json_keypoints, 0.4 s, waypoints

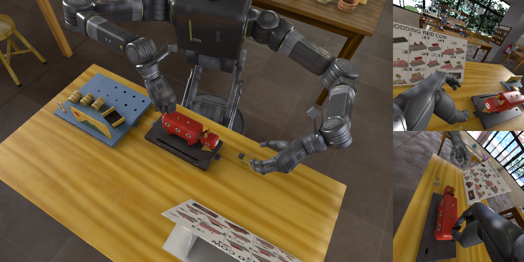R 477 -31 140, -2 -1 -100, 61 79 -2, 1, tips 17 35 124, 17 58 125, 7 45 63, -10 43 56, -22 42 51. L 566 304 155, -18 -77 -61, -98 22 1, 58, tips 15 -10 124, 24 -83 125, 6 -83 125, -10 -40 66, -22 -39 60. Base. Camera 1017 228 900, -53 -15 -83, -29 96 1
{"right": {"points": [479.7, -30.7, 260.2, 470.6, -39.7, 140.4, 483.6, -23.0, 140.1], "thumb": [16.9, 35.0, 123.6], "index": [16.6, 57.6, 124.9], "middle": [6.7, 44.9, 62.7], "ring": [-9.9, 42.9, 55.7], "little": [-21.8, 41.7, 50.8]}, "left": {"points": [588.5, 396.6, 227.2, 528.3, 312.3, 155.1, 604.4, 295.0, 154.1], "thumb": [14.8, -10.1, 124.4], "index": [23.6, -83.0, 125.4], "middle": [6.2, -83.3, 125.0], "ring": [-9.9, -40.0, 66.0], "little": [-21.6, -39.5, 59.6]}, "base": [0.0, 0.0, 0.000]}

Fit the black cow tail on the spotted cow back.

{"right": {"points": [479.4, -29.3, 256.2, 470.9, -39.4, 136.5, 483.4, -23.3, 136.0], "thumb": [18.5, 47.1, 119.6], "index": [18.4, 45.2, 120.3], "middle": [6.6, 44.7, 62.4], "ring": [-10.1, 43.2, 55.5], "little": [-21.1, 40.7, 51.5]}, "left": {"points": [588.9, 395.5, 228.3, 528.3, 312.1, 155.5, 604.3, 294.3, 154.5], "thumb": [14.6, -10.7, 124.4], "index": [23.6, -83.2, 125.4], "middle": [6.2, -83.4, 124.9], "ring": [-10.0, -39.3, 64.5], "little": [-21.6, -38.8, 59.8]}, "base": [0.9, 0.1, 0.000]}
